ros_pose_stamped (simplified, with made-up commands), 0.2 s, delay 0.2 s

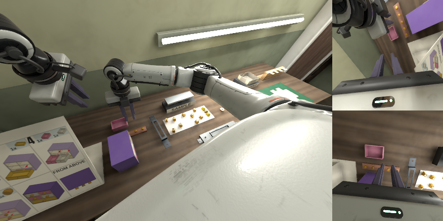R 522 -76 94, 1 6 -100, -20 -98 -6, 25. L 555 51 257, 40 -7 -91, -80 46 -39, 25. Base. Camera 135 -42 552, 54 -36 -76, -55 -84 0
right_pose: {position: {x: 0.5224, y: -0.0765, z: 0.0944}, orientation: {x: -0.994, y: 0.103, z: -0.002, w: 0.030}}
right_gripper: {position: 0.0245}
left_pose: {position: {x: 0.5549, y: 0.0506, z: 0.2567}, orientation: {x: -0.504, y: 0.838, z: -0.136, w: 0.159}}
left_gripper: {position: 0.0245}
base: {forward: 0.0000, left: 0.0000, turn_left: 0.000}

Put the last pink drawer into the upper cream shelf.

right_pose: {position: {x: 0.5683, y: -0.0553, z: 0.0644}, orientation: {x: -0.997, y: 0.082, z: -0.001, w: 0.000}}
left_pose: {position: {x: 0.4681, y: 0.0600, z: 0.2192}, orientation: {x: -0.611, y: 0.746, z: -0.196, w: 0.175}}
left_gripper: {position: 0.0734}
base: {forward: 0.0000, left: -0.0001, turn_left: 0.000}
